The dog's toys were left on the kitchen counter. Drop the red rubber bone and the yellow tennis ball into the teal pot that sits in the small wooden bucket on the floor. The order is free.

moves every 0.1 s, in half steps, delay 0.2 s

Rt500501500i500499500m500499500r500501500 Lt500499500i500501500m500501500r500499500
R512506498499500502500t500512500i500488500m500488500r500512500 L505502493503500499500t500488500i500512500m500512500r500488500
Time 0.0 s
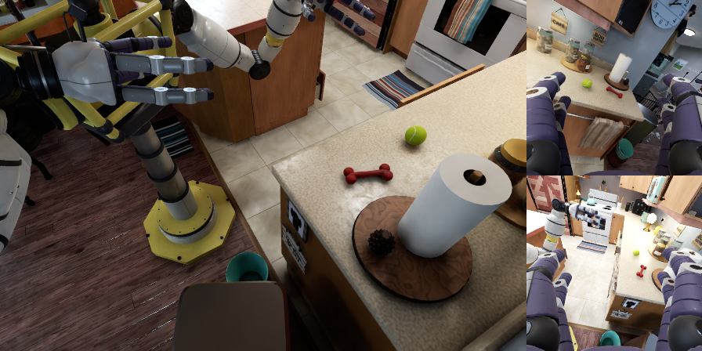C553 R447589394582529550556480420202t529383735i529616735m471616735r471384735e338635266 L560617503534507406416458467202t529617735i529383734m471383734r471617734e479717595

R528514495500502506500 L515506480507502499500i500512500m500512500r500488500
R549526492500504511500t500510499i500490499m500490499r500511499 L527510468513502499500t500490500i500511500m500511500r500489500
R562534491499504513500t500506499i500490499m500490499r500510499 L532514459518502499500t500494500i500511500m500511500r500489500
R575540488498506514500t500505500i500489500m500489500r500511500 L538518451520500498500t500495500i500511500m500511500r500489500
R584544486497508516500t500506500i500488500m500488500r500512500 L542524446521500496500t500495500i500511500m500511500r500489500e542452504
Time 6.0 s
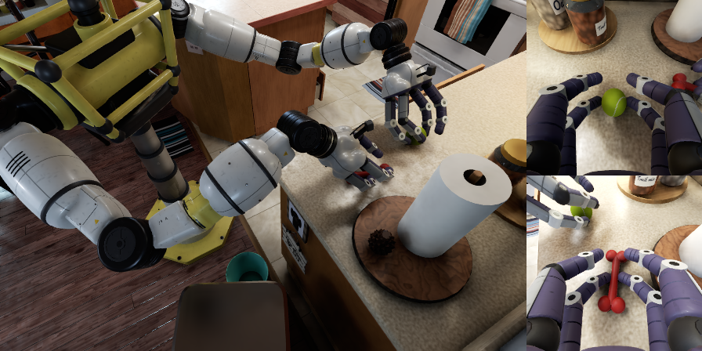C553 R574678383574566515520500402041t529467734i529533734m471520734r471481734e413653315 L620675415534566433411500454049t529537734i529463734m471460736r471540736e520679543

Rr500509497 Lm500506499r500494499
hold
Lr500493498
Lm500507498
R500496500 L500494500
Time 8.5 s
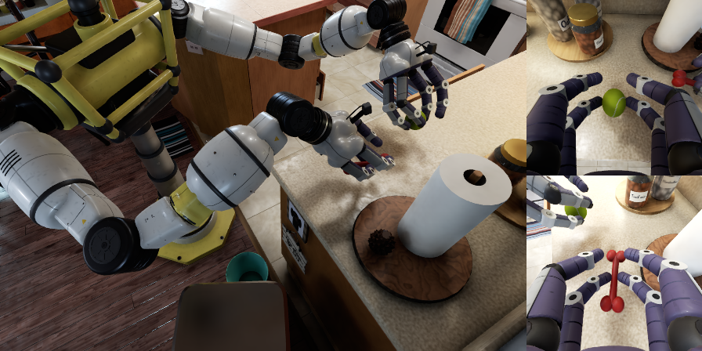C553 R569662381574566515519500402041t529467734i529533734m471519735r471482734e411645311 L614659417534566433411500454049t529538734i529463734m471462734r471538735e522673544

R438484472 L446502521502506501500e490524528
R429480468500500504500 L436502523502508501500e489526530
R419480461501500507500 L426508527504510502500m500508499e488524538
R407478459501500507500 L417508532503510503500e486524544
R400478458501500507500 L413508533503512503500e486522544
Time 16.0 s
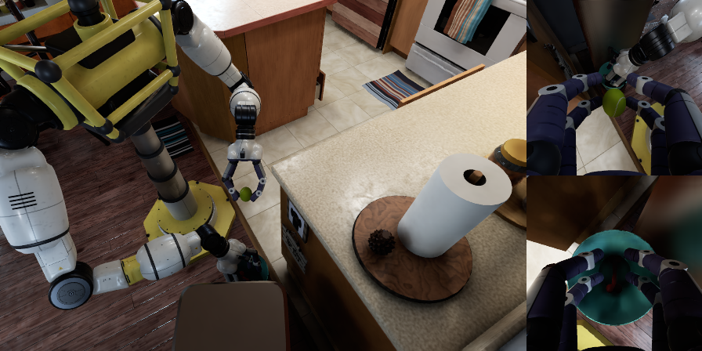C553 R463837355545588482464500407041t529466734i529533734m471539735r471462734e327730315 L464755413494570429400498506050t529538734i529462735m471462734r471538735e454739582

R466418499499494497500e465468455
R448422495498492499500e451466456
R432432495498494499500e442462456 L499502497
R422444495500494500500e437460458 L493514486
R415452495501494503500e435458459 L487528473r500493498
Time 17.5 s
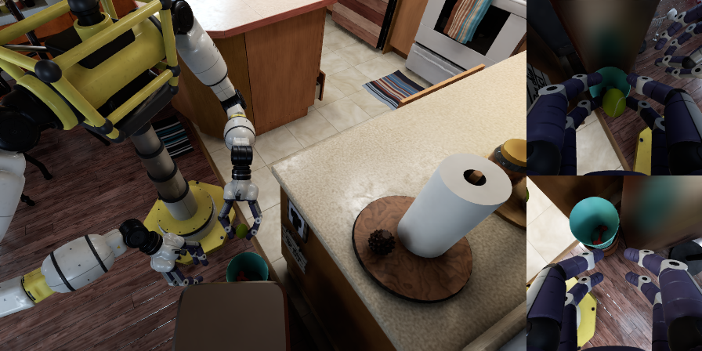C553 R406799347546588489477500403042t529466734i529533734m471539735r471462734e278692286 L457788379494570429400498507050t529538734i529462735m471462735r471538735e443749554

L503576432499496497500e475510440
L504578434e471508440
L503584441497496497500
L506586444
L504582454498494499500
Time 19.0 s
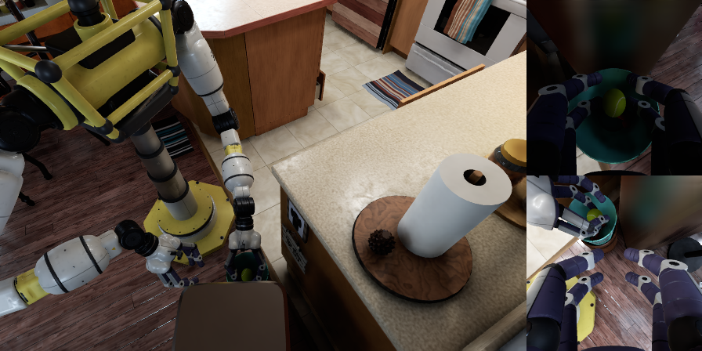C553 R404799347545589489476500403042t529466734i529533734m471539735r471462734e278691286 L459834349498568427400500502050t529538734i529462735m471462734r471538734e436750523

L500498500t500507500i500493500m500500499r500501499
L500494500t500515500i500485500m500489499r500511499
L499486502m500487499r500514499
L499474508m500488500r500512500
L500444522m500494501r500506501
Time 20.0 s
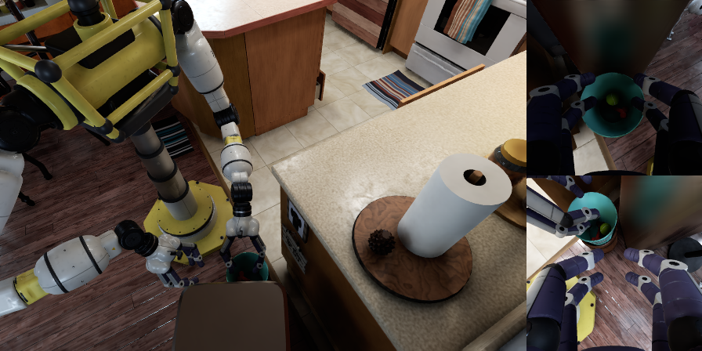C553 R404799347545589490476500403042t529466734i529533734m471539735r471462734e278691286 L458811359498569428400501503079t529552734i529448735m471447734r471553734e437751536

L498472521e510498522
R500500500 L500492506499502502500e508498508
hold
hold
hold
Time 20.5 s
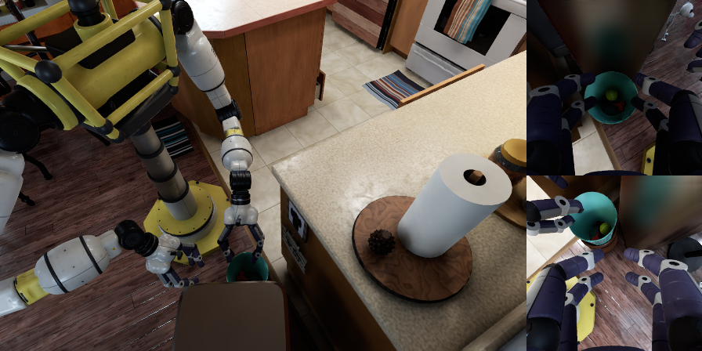C553 R404799347545589489476500403042t529466734i529533734m471539735r471462734e278691286 L457804364497569428400500505079t529553734i529448735m471447734r471553735e439751541

hold
hold
hold
hold
hold
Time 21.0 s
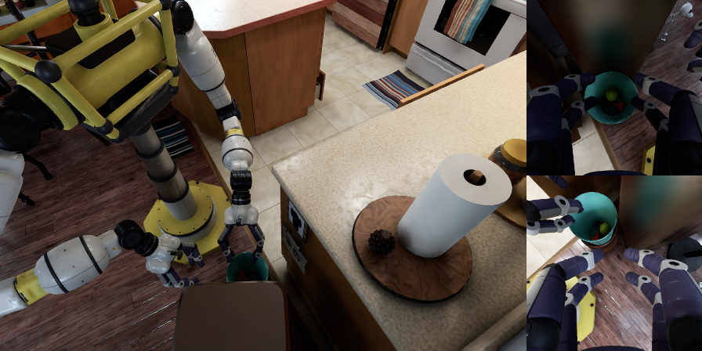C553 R404799347545589489476500403042t529466734i529533734m471539735r471462734e278691286 L457804364497569428400500505079t529553734i529448735m471447734r471553735e439751541

hold
hold
hold
hold
hold
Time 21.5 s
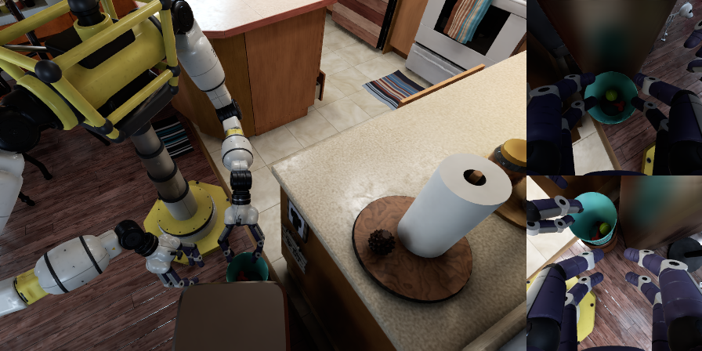C553 R404799347545589489476500403042t529466734i529533734m471539735r471462734e278691286 L457804364497569428400500505079t529553734i529448735m471447734r471553735e439751541

hold
hold
hold
hold
hold
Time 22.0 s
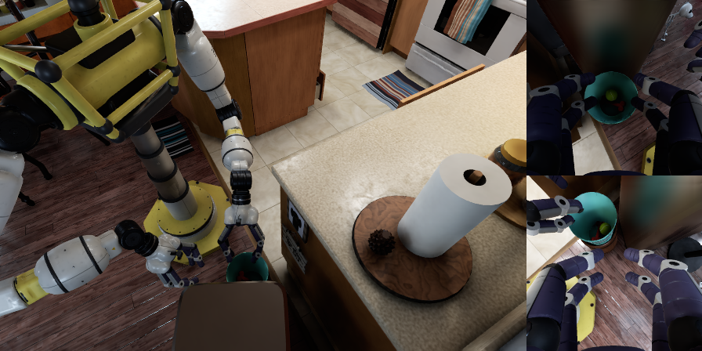C553 R404799347545589489476500403042t529466734i529533734m471539735r471462734e278691286 L457804364497569428400500505079t529553734i529448735m471447734r471553734e439751541

done
